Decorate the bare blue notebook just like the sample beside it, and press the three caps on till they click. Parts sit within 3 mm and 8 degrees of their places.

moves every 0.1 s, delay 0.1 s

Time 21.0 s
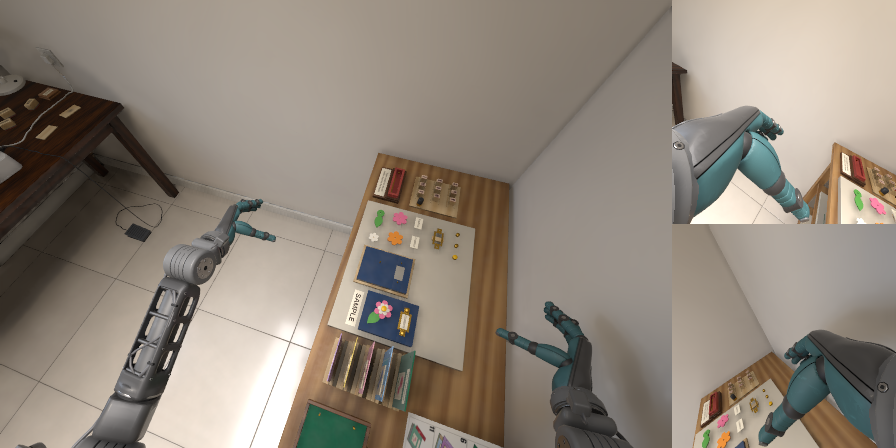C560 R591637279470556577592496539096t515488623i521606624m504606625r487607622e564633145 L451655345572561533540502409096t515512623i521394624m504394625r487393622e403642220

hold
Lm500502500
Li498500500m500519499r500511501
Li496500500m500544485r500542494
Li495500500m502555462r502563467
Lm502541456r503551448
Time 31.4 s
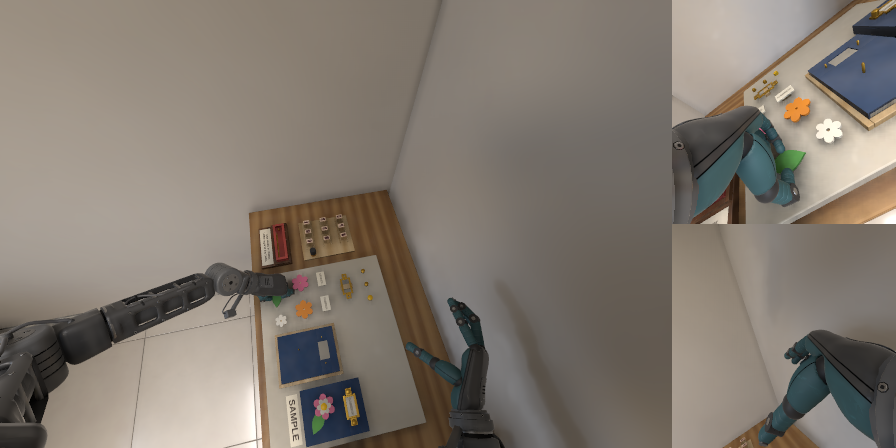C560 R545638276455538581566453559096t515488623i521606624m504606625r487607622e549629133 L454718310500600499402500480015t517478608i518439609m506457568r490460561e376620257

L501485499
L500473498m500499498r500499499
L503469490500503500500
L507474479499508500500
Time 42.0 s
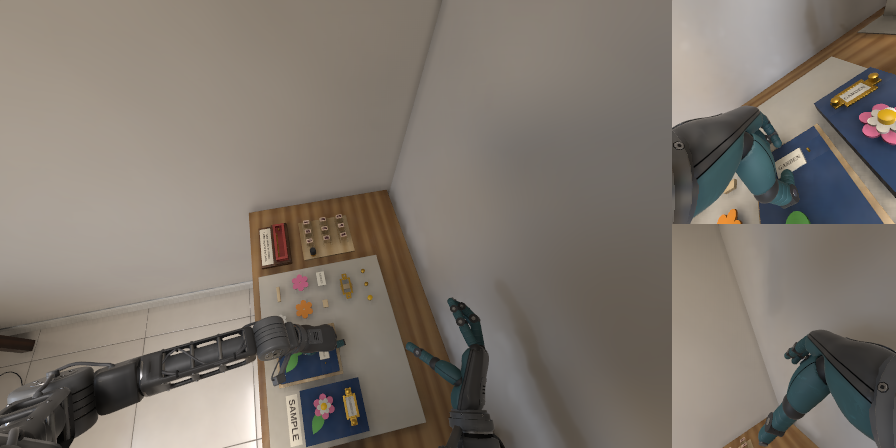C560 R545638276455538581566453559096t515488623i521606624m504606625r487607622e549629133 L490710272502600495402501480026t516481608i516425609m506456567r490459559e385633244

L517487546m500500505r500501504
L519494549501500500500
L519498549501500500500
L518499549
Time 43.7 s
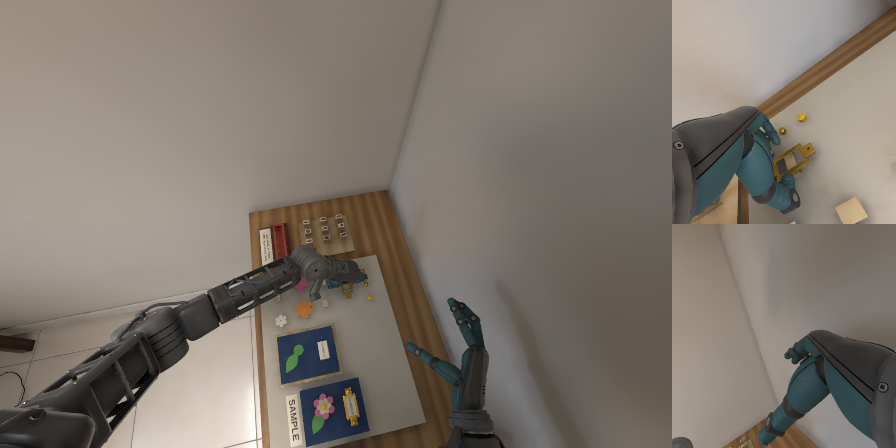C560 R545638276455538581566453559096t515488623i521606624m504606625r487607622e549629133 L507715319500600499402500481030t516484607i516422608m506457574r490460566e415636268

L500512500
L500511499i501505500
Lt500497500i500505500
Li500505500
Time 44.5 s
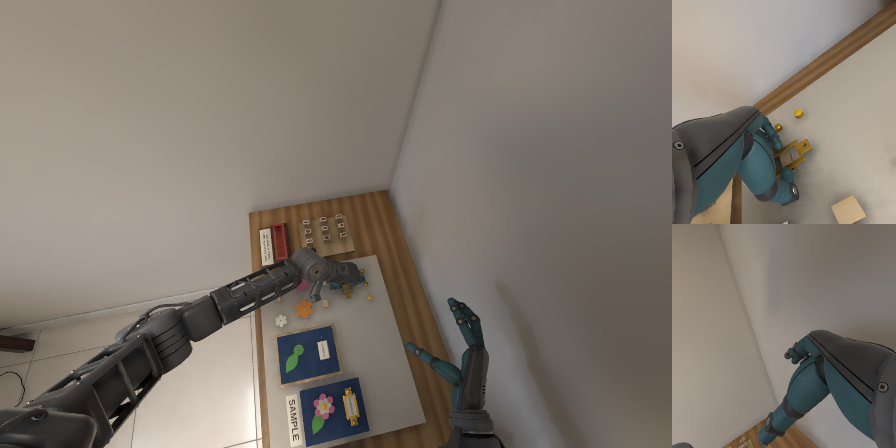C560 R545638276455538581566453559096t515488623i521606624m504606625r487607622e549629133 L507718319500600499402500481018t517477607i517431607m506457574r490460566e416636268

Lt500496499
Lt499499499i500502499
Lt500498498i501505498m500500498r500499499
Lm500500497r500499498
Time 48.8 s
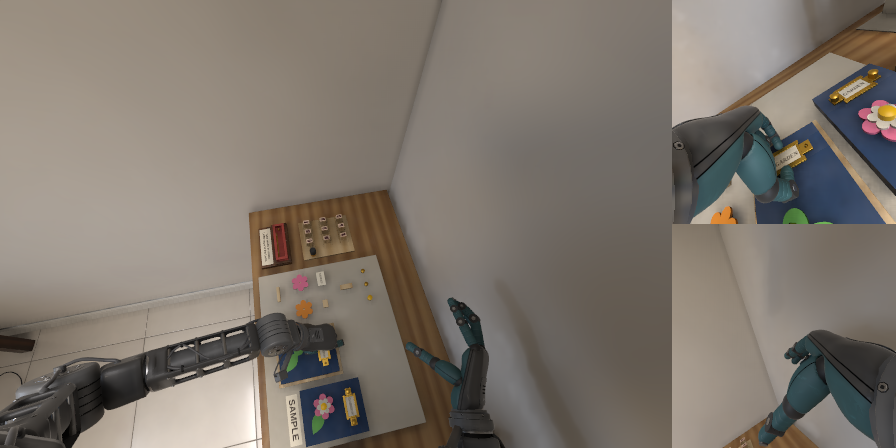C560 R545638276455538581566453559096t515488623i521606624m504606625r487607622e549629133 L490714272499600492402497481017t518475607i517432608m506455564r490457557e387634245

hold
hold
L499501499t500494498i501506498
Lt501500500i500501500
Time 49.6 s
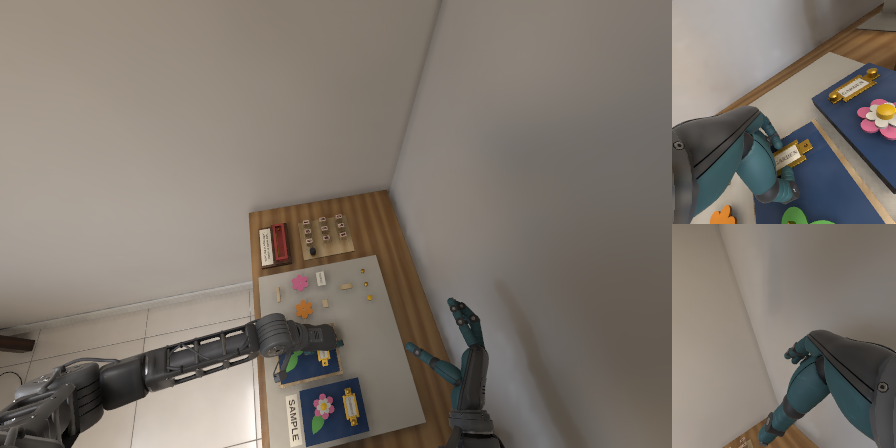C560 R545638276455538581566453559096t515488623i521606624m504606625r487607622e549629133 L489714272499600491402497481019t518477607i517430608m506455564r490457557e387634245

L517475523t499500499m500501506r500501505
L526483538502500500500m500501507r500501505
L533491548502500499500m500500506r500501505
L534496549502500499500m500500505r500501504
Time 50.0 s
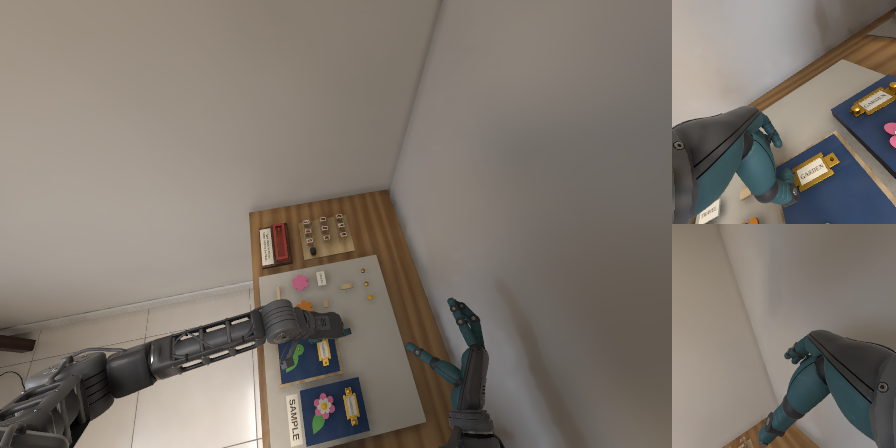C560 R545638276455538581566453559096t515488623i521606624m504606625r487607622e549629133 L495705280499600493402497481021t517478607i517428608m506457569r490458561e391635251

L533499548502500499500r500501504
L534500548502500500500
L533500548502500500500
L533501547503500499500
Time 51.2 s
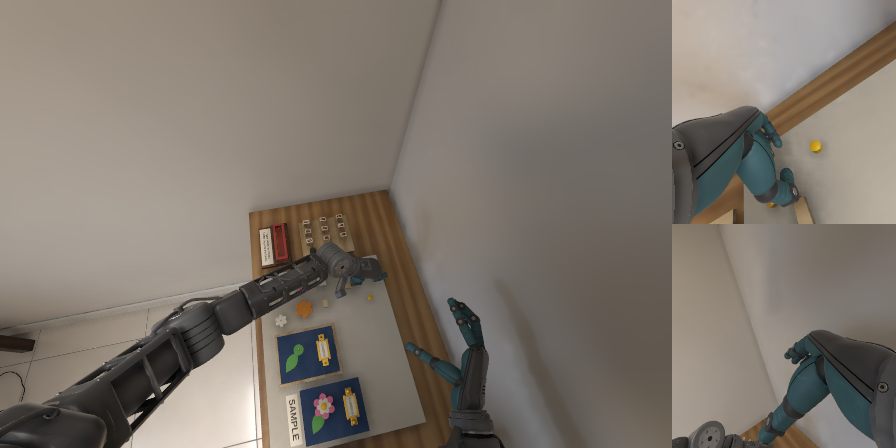C560 R545638276455538581566453559096t515488623i521606624m504606625r487607622e549629133 L524715321500600499402500481021t517478606i517428608m506457574r490459566e431636271

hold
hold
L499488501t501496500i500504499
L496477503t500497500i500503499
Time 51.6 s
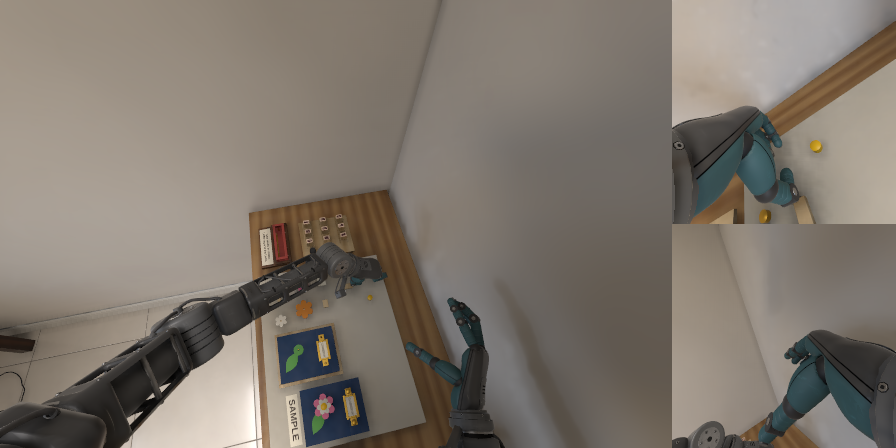C560 R545638276455538581566453559096t515488623i521606624m504606625r487607622e549629133 L524715321500600499402500481021t517478606i517428608m506457574r490459566e431636271

L485472513t500497500i500503500
L474478522t500498499i500503499r500500499
L468496527t500499500i500501500r500501500
L471515525t500498499i500504499m500500499r500500499
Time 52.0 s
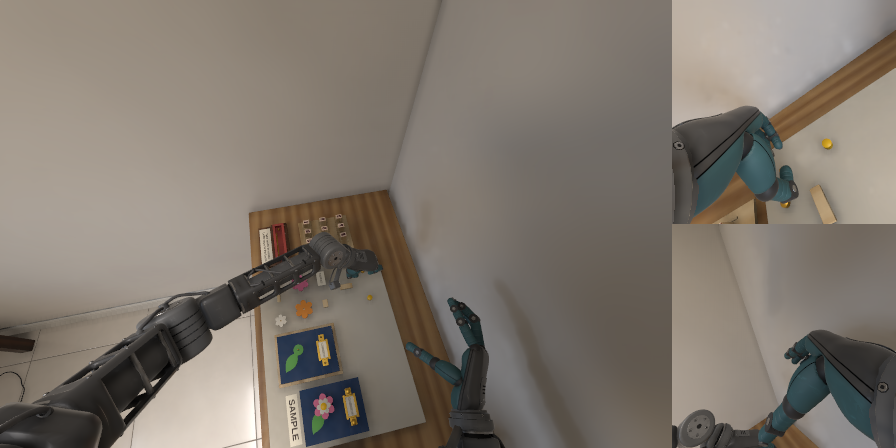C560 R545638276455538581566453559096t515488623i521606624m504606625r487607622e549629133 L518706326500600499402500481015t517474606i517432608m506457574r490459566e424634273

L482526515t500500501i500499501m500500501r500500501
L493525506m500500501
L499516501m500500501
Lt500501500
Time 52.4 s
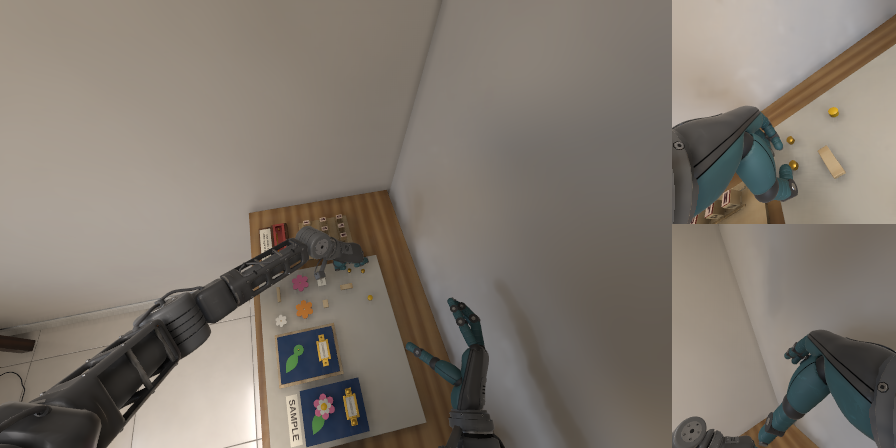C560 R545638276455538581566453559096t515488623i521606624m504606625r487607622e549629133 L510714332501600499402500481014t517473607i517432608m506457574r490460566e425633274

hold
hold
hold
hold
L500507500t501495500i501505500
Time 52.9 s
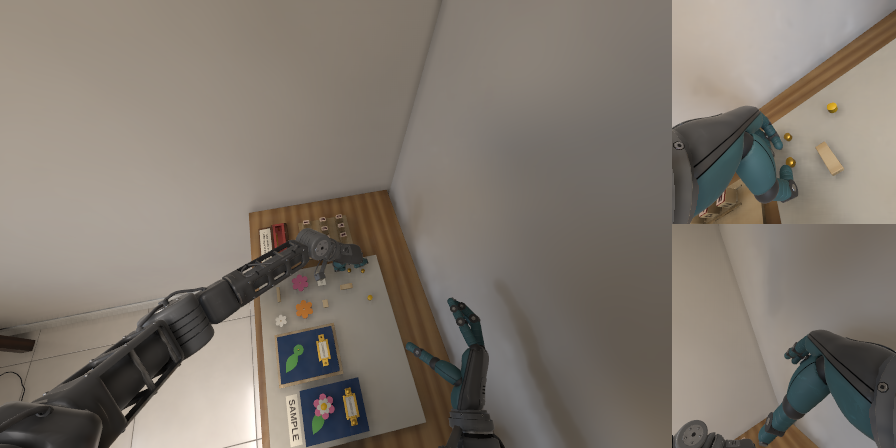C560 R545638276455538581566453559096t515488623i521606624m504606625r487607622e549629133 L510715333500600499402500481015t517474607i517432608m506457575r490460566e426633274

L500513500
L500511499i500505500
L501504500i500505500
Lt500499500i500505500
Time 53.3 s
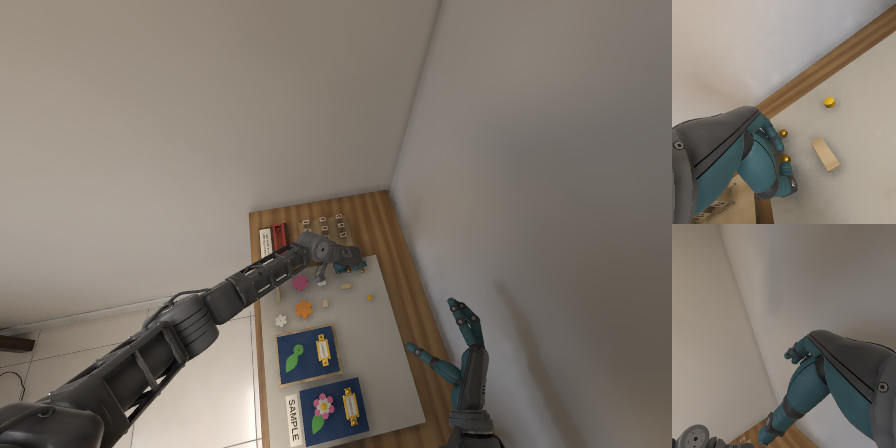C560 R545638276455538581566453559096t515488623i521606624m504606625r487607622e549629133 L510719333500600499402500481008t518470607i518437608m506457575r490460566e428634274

Lt500498500i501506500
Lt500497500i501506500
Lt500496500i501506500
Lt500499499i500501499
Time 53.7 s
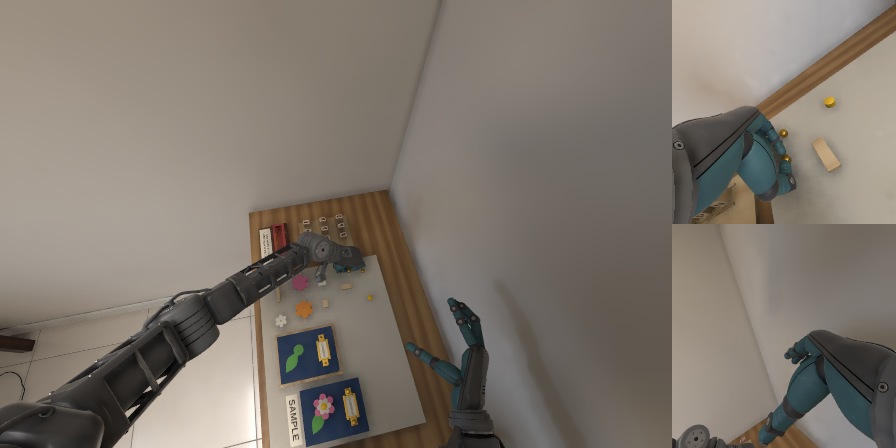C560 R545638276455538581566453559096t515488623i521606624m504606625r487607622e549629133 L510719333500600499402500481002t518467607i519443609m506457574r490460566e429634274

Lt500498498i500503497m500500499r500500499
Lt500497498i500504497m500500497r500500497
Lt501496498
Li501505498m500500497r500500497
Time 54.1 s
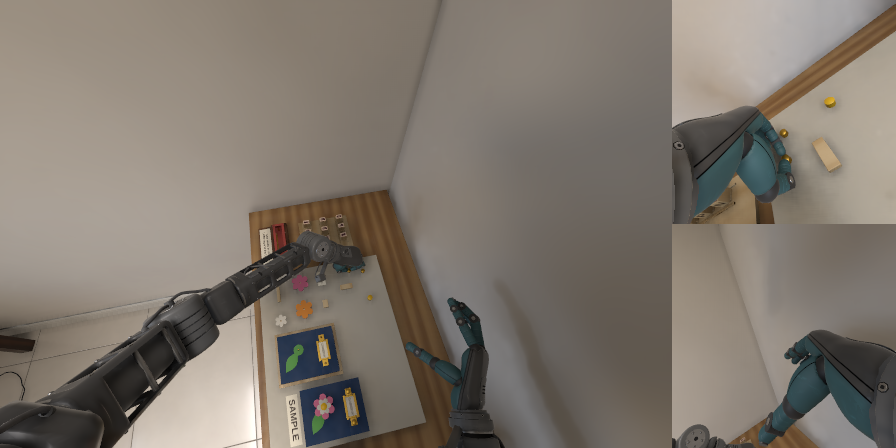C560 R545638276455538581566453559096t515488623i521606624m504606625r487607622e549629133 L510719333500600499402500481002t518467606i519444608m506457573r490460564e429634274

L500499500t500496498m500500497r500500497
L500495500t500497498m500500497
L500487499m500500497r500500497
L499477499m500500497r500499497
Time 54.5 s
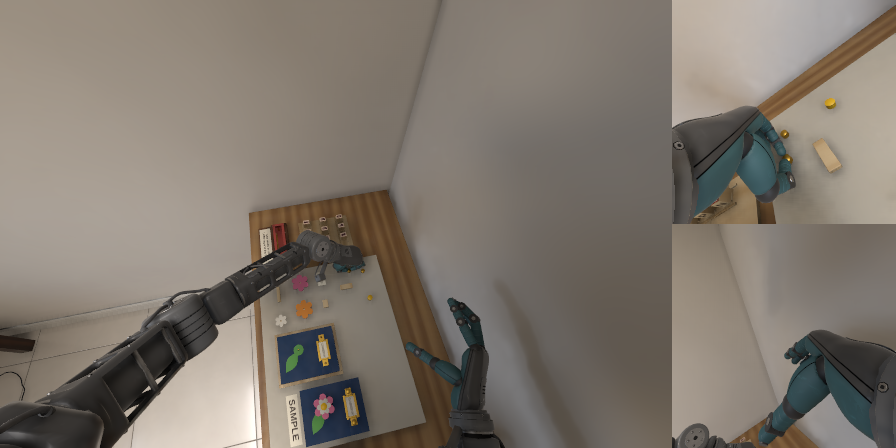C560 R545638276455538581566453559096t515488623i521606624m504606625r487607622e549629133 L510718333500600499402500481001t518466606i519444608m507457569r490459561e428634274

L496471492m500500497
L491470479
L485477463m500499498r500499498
L481488453t500496498i501506497m500499498
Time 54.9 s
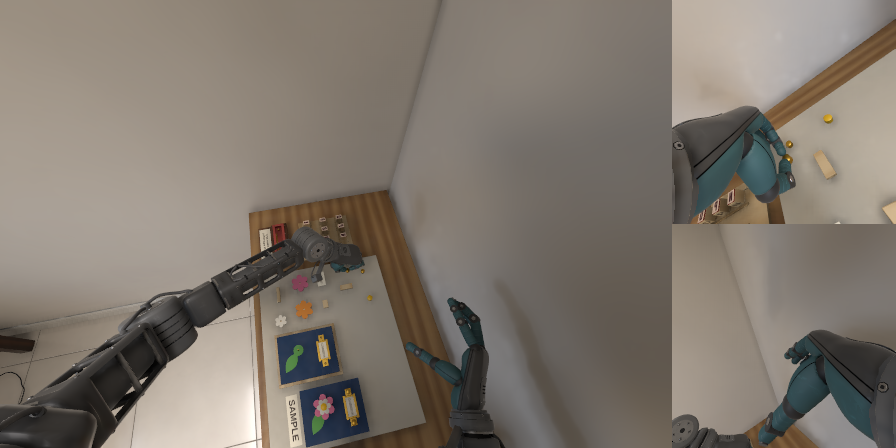C560 R546640273455538581566453559096t515488623i521606624m504606625r487607622e550630130 L509708324500600499402500481001t518466606i519444608m507456566r490458558e420635270

L480497450t500495497i501507496m500499498r500499498
L480500450t500494497i501508496
L480501449t501493496i502508495
L479501449t501492495i502509494m500500499
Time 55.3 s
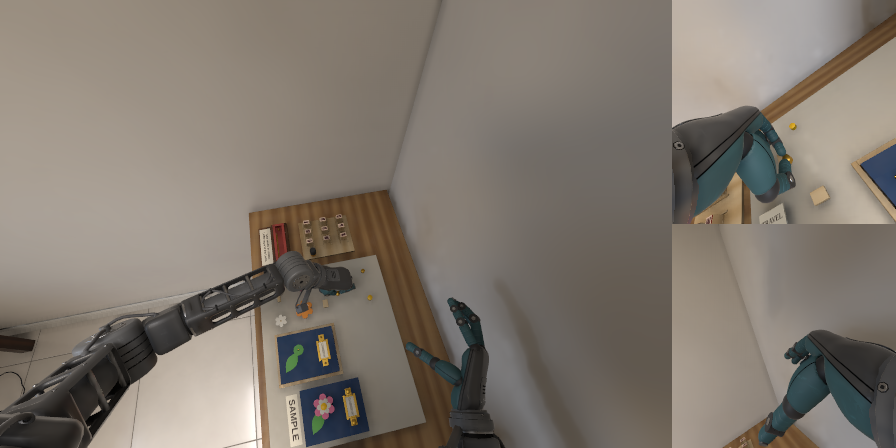C560 R545638276455538581566453559096t515488623i521606624m504606625r487607622e549629133 L500704307500600499402500480002t518466607i518444608m507455564r490457556e402635263

L479501449t500491495i502510494
L480501450t500491495
L483505457
L488510469t500494497i501507496
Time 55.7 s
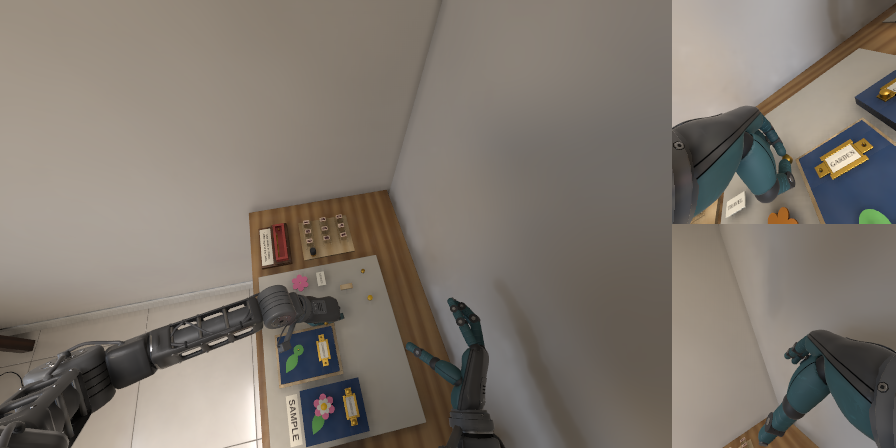C560 R545638276455538581566453559096t515488623i521606624m504606625r487607622e549629133 L491705286500600499402500480002t518466607i518444608m507455563r490457556e389633252

L493511483t501493496i502508495
L497506493t500496497i501505497r500499499
Lt500497498
Lr500500501
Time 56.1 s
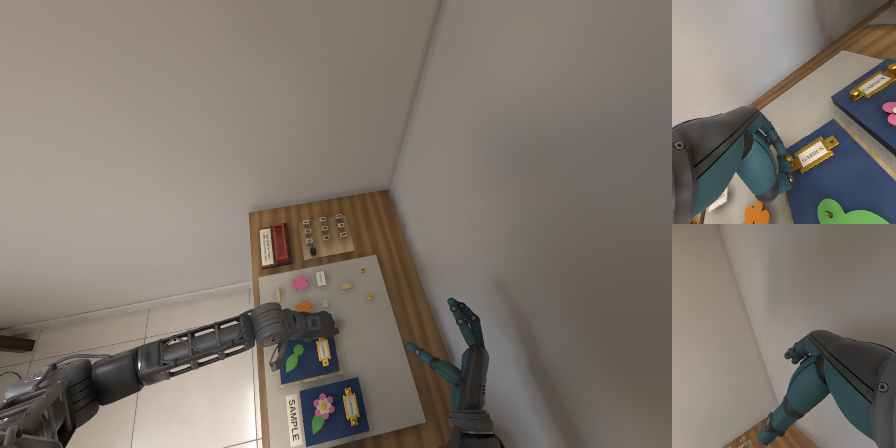C560 R545638276455538581566453559096t515488623i521606624m504606625r487607622e549629133 L489708280501600499402500480002t518466607i519444608m507455563r490457556e385633246

Lm500500501
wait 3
L501500500
hold
hold
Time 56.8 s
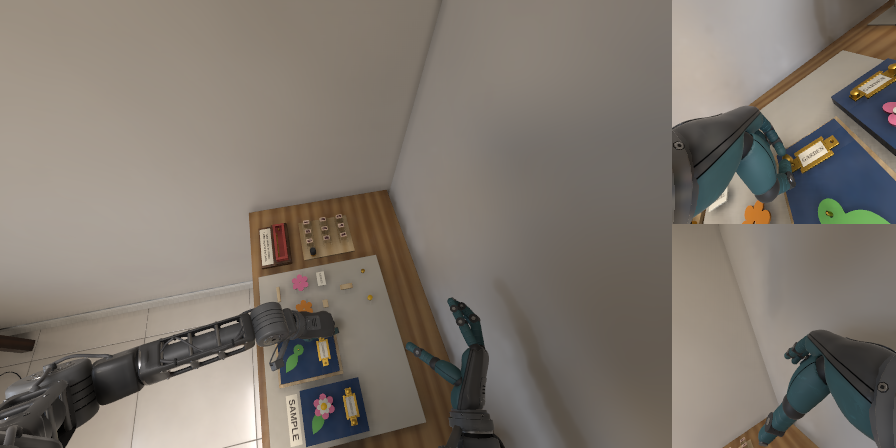C560 R545638276455538581566453559096t515488623i521606624m504606625r487607622e549629133 L489708280500600499402500480002t518466607i519444608m507455564r490457557e385633246

hold
L500503501
L500505502
L500507501
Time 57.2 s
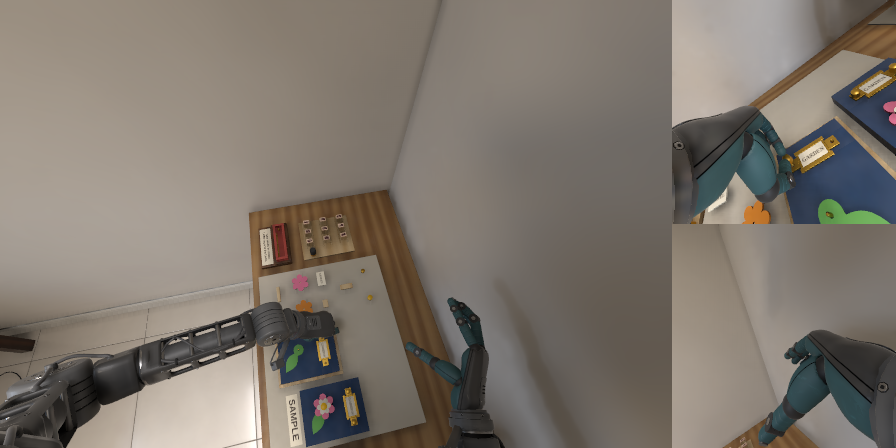C560 R545638276455538581566453559096t515488623i521606624m504606625r487607622e549629133 L489709280500600499402500480002t518466607i519444608m507455564r490457557e385633246

L500507501
L500506500
L500504500
L500504500
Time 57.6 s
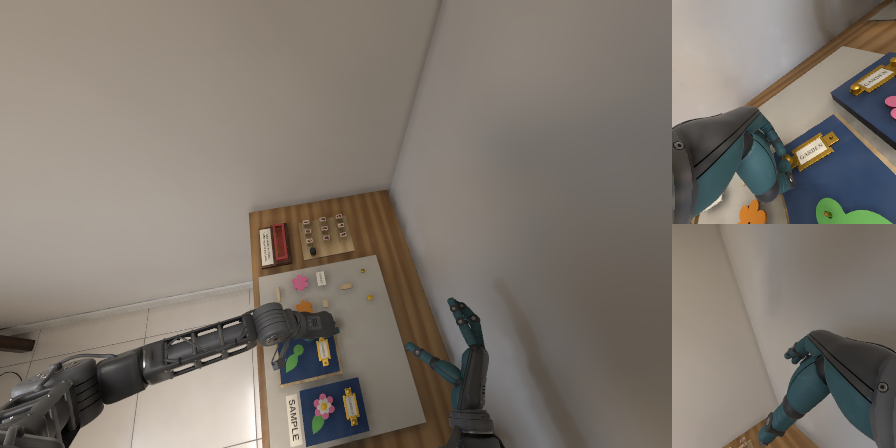C560 R545638276455538581566453559096t515488623i521606624m504606625r487607622e549629133 L489711281501600499402500480002t518466607i519444608m507455564r490457557e386633247

L500504500
Lt500496497
L500501500
Li501506497r500500499
Lt500495497m500500499
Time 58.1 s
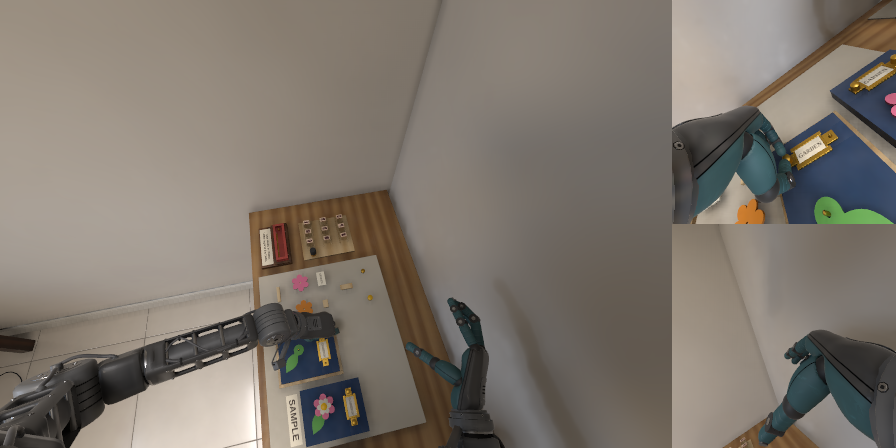C560 R545638276455538581566453559096t515488623i521606624m504606625r487607622e549629133 L489712281501600499402500480002t518466607i519444608m507455564r490457556e387634246

Lt500494496i501508496
L500502500t500490494i502511494
L500504500t501487493i503513492
L500506500
L500509500
L500512499
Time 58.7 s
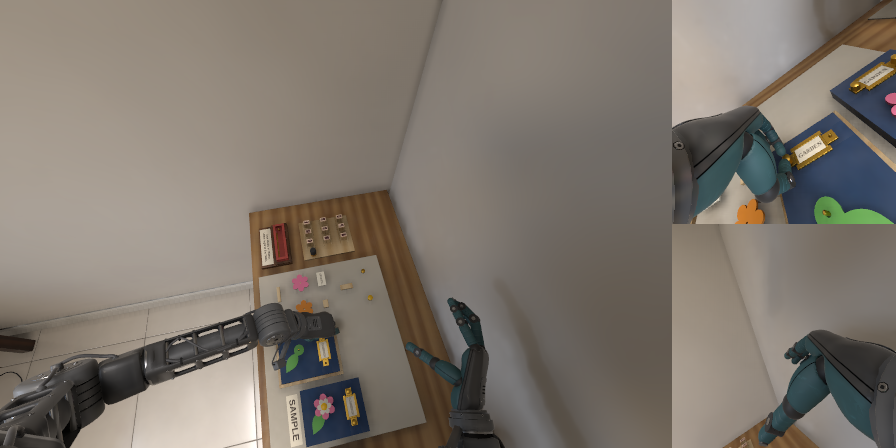C560 R545638276455538581566453559096t515488623i521606624m504606625r487607622e549629133 L489712281501600499402501480002t518466606i519444608m507455563r490457556e387634247

L500514499
L500514499
hold
L500511499
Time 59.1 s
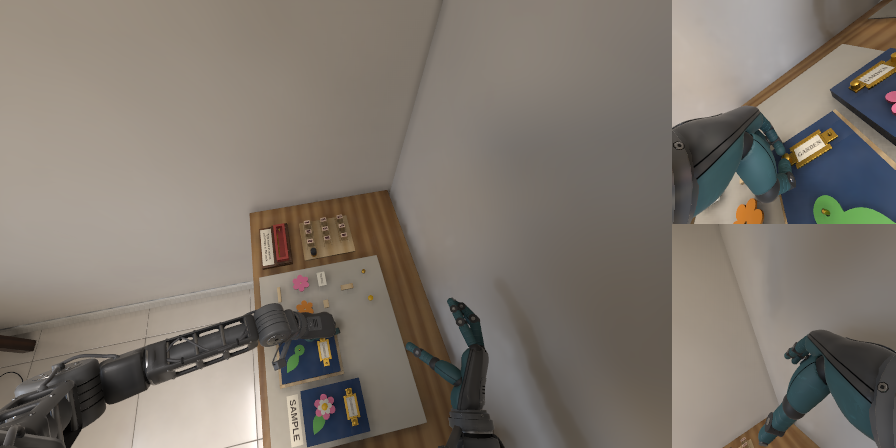C560 R546640273455538581566453559096t515488623i521606624m504606625r487607622e550630130 L490714278501600499402501481002t518466605i519443607m507455563r490457556e388635245

L500508499
L500505499
L500503499
L500500499
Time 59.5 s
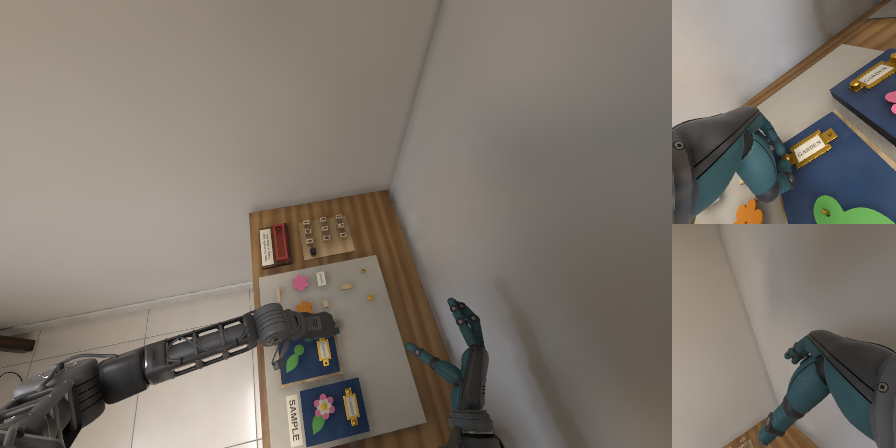C560 R545638276455538581566453559096t515488623i521606624m504606625r487607622e549629133 L489712281501600499402501481002t518466606i519444607m507455563r490457556e387634247

L500498499
L500497499
Lt500491494i502510494
L500498500t501489494
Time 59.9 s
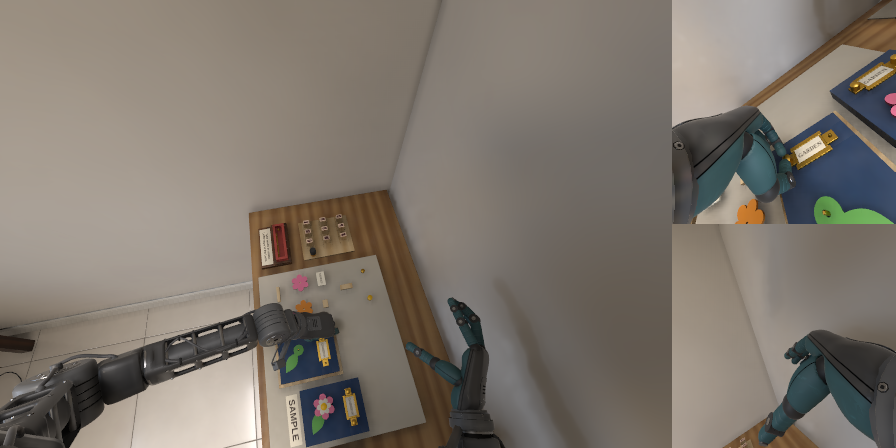C560 R545638276455538581566453559096t515488623i521606624m504606625r487607622e549629133 L489712280500600499402500480002t518466607i519444608m507455563r490457556e386634246

Lt501488493i503512492
Lt501487492i503513491
Lt501490495i502510494
L500501500t500496498i501504498
L500502500t500501500i500499500
L500500500t500504501i499497500
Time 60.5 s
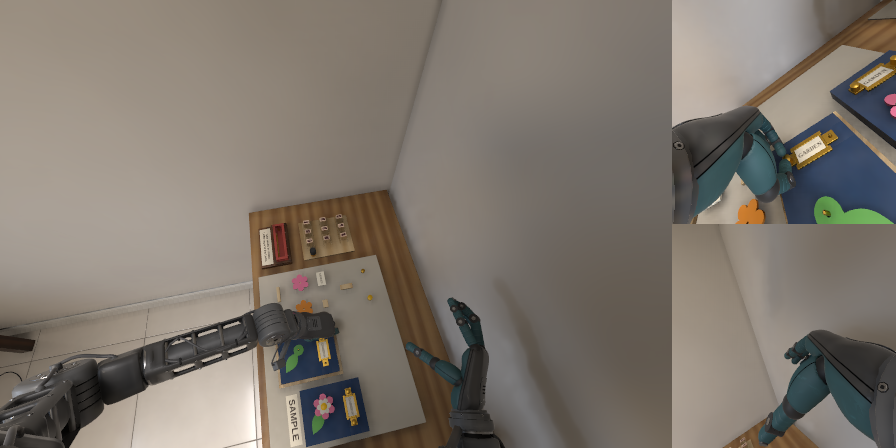C560 R545638276455538581566453559096t515488623i521606624m504606625r487607622e549629133 L489712281500600499402500480002t518466607i519444608m507455563r490457556e386634246

L501495501t500506501i499494500
L502487504t499508500i498488499m500501505r500502504
L506481510500499500500t499505500i499490499m500502507r500503506
L512482520500495500500t499502499m500502508r500503507
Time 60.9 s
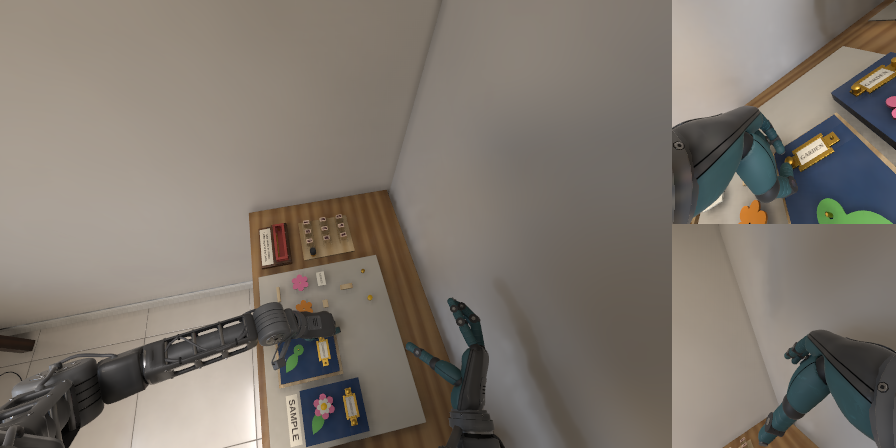C560 R545638276455538581566453559096t515488623i521606624m504606625r487607622e549629133 L489710281500600499402500480011t518473608i518438608m507456564r490458557e386633247

L519488530500490500500m500500506r500501506
L524495538500487500500m500499504
L527498543500486500500m500499503
L528499546500486500500
